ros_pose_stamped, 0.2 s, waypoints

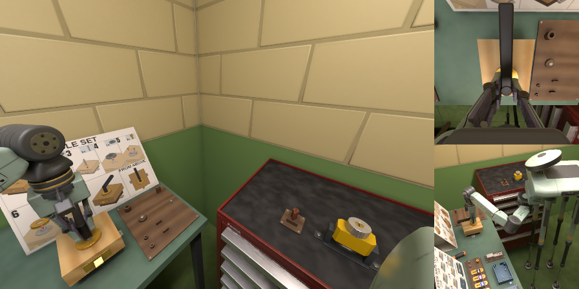R 639 95 117, 0 0 -100, 26 -97 0, 18. Base. Camera 232 -52 475, 75 -51 -42, -57 -82 0
pose: {position: {x: 0.6387, y: 0.0950, z: 0.1171}, orientation: {x: 0.992, y: 0.129, z: 0.000, w: 0.002}}
gripper: {position: 0.0179}
base: {forward: 0.0000, left: 0.0000, turn_left: 0.000}

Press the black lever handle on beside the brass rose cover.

pose: {position: {x: 0.6384, y: 0.0953, z: 0.1139}, orientation: {x: 0.992, y: 0.129, z: 0.001, w: 0.003}}
gripper: {position: 0.0000}
